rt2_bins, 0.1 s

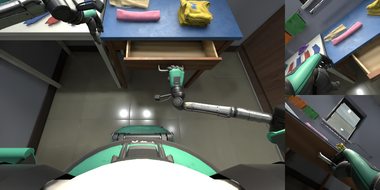R 512 -159 659, 76 0 -65, 65 0 76, 0, tips 17 48 122, 23 54 125, 6 46 123, -13 52 122, -27 63 109. L 587 197 834, 4 -5 -100, -100 0 -4, 56, tips 15 -11 124, 21 -82 125, 4 -82 125, -13 -83 122, -28 -85 109. Base. Head 0 56. Camera 165 0 1177, 35 0 -94, 0 -100 0

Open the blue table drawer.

0 122 128 128 128 128 128 255 129 128 128 128 128 128 128 128 128 128 128 128 128 128 128 128 128 128 128 128 128 107 128 128 128 128 128 128 128 128 128 128 128 128 128 128 128 128 128 128 128 128
